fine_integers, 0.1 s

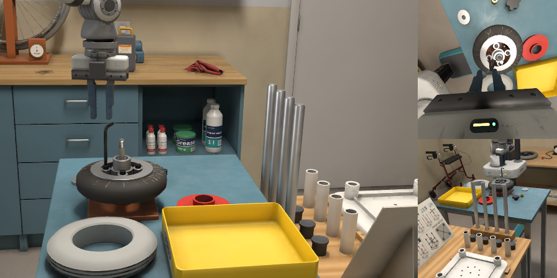R 505 239 219, -1 -6 -100, 99 -17 0, 22. Base. Camera 511 -932 534, 18 94 -30, 98 -18 4
50477,23907,21863,23725,19950,-643,2165,0,0,0

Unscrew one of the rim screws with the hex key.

51040,23600,21142,26732,16418,-72,2165,5,0,0
